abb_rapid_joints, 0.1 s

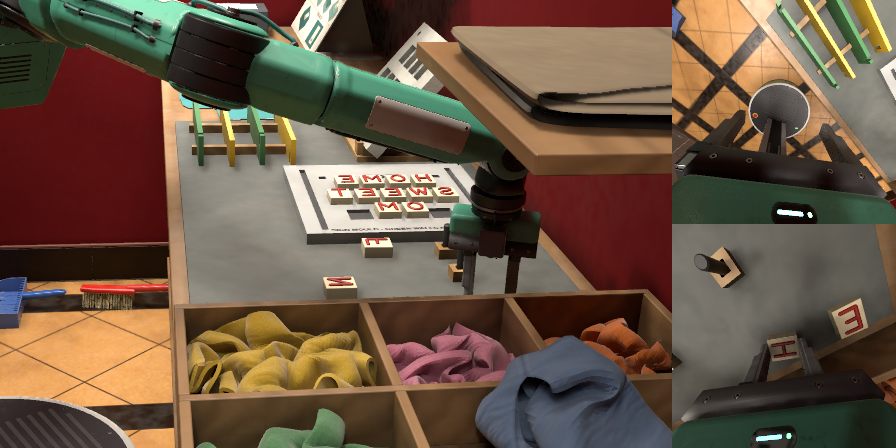R joints 55 88 -74 68 -84 71 -61, 429 -793 32, 0 0 -100, 65 -76 0, 41. L joints 102 33 -79 132 109 -95 111, 359 83 284, 0 0 -100, 17 -99 0, 110. Torso joints 613. Base. Camera -531 -1686 636, 58 73 -37, 80 -60 4
T_ROB_R: MoveAbsJ [54.9,87.6,-73.9,68.2,-84.1,71.5,-60.8], vmax, fine, tool0;
T_ROB_R: g_MoveTo 40.8;
T_ROB_L: MoveAbsJ [102.4,32.7,-79.5,131.9,109.4,-95.4,110.7], vmax, fine, tool0;
T_ROB_L: g_MoveTo 110.0;
Set_torso [612.6];
Set_base [0.0,0.0,0.0];

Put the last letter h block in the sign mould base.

T_ROB_R: MoveAbsJ [55.2,87.8,-73.5,68.4,-84.3,72.2,-60.8], vmax, fine, tool0;
T_ROB_R: g_MoveTo 31.1;
Set_base [0.0,0.1,0.0];
